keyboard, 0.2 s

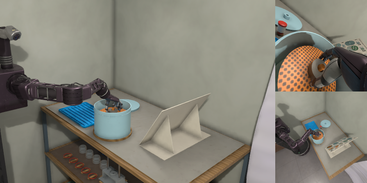R -120 681 1525, 4 100 1, 87 -4 48, 62, tips 12 1 105, 20 76 105, 5 77 105, -8 35 48, -18 35 43. Base. Camera 835, 1 34 94, 100 -4 0

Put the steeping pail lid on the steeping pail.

> r14 z4 thumb 0 2 0 middle 1 -1 0 ring 0 0 3 little 0 0 2
